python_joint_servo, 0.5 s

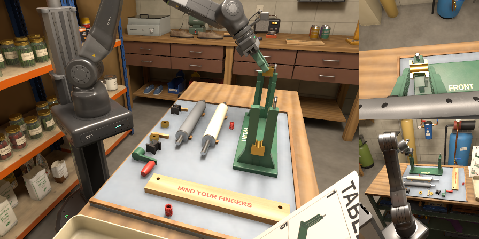R joints -51 36 78 -25 31 -143, 561 453 222, 54 32 -78, 52 -85 1, 34. Torso joints 470. Base. Camera 1025 -314 468, -68 56 -47, 64 77 -1
arm.servo_j([-0.894, 0.635, 1.361, -0.436, 0.541, -2.491])
arm.gripper.move(0.034)
torso.move(0.470)
base.move(0.000, 0.000, 0.000)

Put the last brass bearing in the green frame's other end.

arm.servo_j([-0.888, 0.684, 1.427, -0.531, 0.435, -2.386])
arm.gripper.move(0.030)
